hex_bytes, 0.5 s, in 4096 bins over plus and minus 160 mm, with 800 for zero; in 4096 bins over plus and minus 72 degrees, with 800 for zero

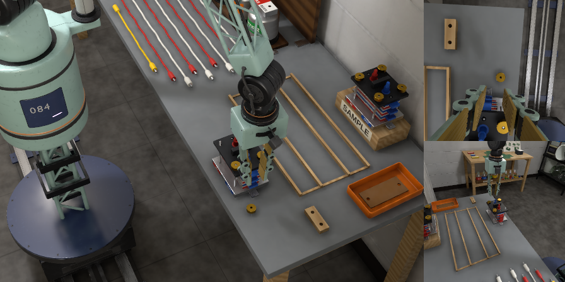R 105 1287 1007, 0 100 1, -93 1 -36, 34. Base. Camera 1428, -1 75 66, 100 1 0

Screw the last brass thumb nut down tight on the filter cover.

8C38A9BE78017FF5B8CF2800800800
